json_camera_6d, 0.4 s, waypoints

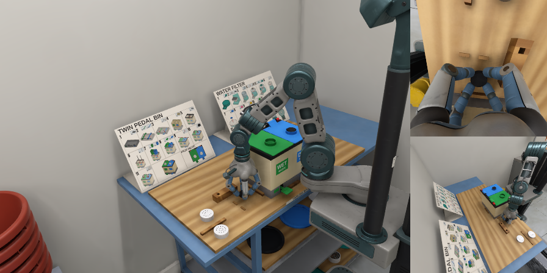R 154 221 1400, 9 87 48, -3 -48 88, 32, tips 0 -25 158, 26 0 157, 0 26 157, -26 0 157. Base. Camera 926, -10 -87 -48
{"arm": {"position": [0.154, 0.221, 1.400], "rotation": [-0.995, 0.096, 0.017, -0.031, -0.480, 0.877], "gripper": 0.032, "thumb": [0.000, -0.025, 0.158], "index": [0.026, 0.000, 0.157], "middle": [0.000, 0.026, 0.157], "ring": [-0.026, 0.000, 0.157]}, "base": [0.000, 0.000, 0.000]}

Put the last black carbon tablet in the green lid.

{"arm": {"position": [0.146, 0.082, 1.329], "rotation": [-0.995, 0.097, 0.018, -0.031, -0.480, 0.877], "gripper": 0.018, "thumb": [0.000, -0.015, 0.154], "index": [0.012, 0.000, 0.152], "middle": [0.000, 0.011, 0.151], "ring": [-0.013, 0.000, 0.151]}, "base": [0.000, 0.000, 0.000]}
